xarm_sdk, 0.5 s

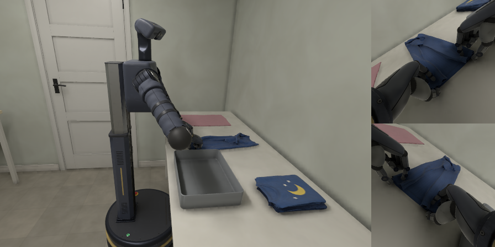R 336 -75 17, -2 25 -97, 92 39 8, 13, tips 16 27 124, 15 66 126, 7 44 74, -10 40 66, -22 39 60. L 317 68 17, 3 -25 -97, -98 16 -8, 13, tips 16 -27 125, 16 -65 126, 6 -44 74, -10 -40 65, -21 -39 59. Base. Camera 135 -1159 592, 12 93 -35, 99 -12 4
right.set_servo_cartesian([336.1, -75.2, 16.7, 175.3, -13.9, 114.0])
right.set_gripper_position(112)
right.move_thumb(15.6, 26.9, 124.5)
right.move_index(14.9, 65.6, 126.0)
right.move_middle(6.6, 43.6, 74.3)
right.move_ring(-10.2, 40.4, 66.0)
right.move_little(-21.7, 38.9, 59.7)
left.set_servo_cartesian([316.5, 67.8, 16.7, -175.5, -14.1, -100.4])
left.set_gripper_position(113)
left.move_thumb(15.7, -26.9, 124.7)
left.move_index(15.5, -65.4, 125.8)
left.move_middle(6.3, -43.7, 74.1)
left.move_ring(-9.8, -40.4, 65.5)
left.move_little(-21.3, -39.2, 59.1)
base.move(0.0, 0.0, 0.0)

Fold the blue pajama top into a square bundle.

right.set_servo_cartesian([342.5, -73.0, 13.5, 176.5, -14.2, 113.4])
right.set_gripper_position(4)
right.move_thumb(14.7, 35.8, 124.6)
right.move_index(16.2, 51.8, 125.8)
right.move_middle(6.5, 43.6, 74.4)
right.move_ring(-10.2, 40.4, 66.1)
right.move_little(-21.5, 38.9, 59.8)
left.set_servo_cartesian([323.4, 67.2, 13.6, -176.7, -13.9, -100.2])
left.set_gripper_position(0)
left.move_thumb(15.2, -37.0, 124.3)
left.move_index(16.5, -52.9, 125.7)
left.move_middle(6.2, -43.9, 73.4)
left.move_ring(-9.8, -40.4, 65.6)
left.move_little(-21.0, -39.3, 59.1)
